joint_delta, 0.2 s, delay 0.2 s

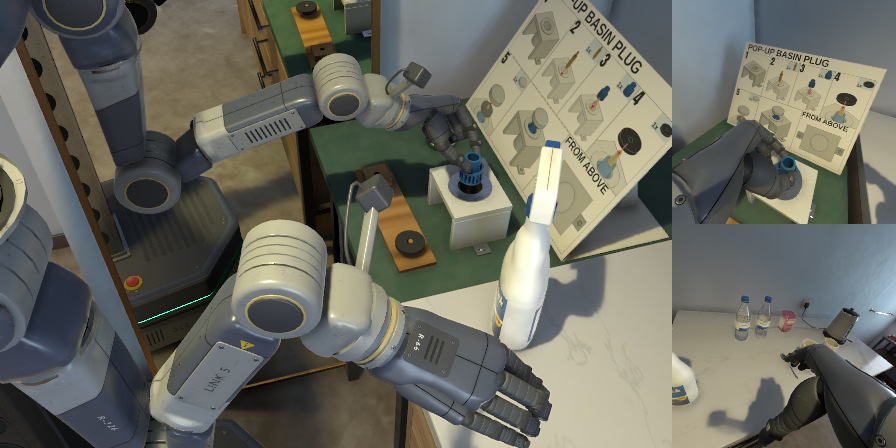R joints 2 21 1 128 -5 -100 30, 474 -214 270, 29 23 -93, 86 -49 14, 96, tips 15 -12 123, 21 106 124, 4 106 125, -13 107 122, -28 104 102. L joints 10 7 -6 102 -7 -55 65, 563 236 133, 54 -40 -74, -60 -80 0, 9, tips 15 -31 124, 16 -64 125, 7 -45 63, -10 -43 56, -22 -42 51. Torso joints 702. Base. Camera 349 -560 866, 1 68 -73, 100 -5 -4

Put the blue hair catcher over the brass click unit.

Rt500500500 L499482501458492560509491t501489498i502511497m500501501r500500500l500500500 B500500500
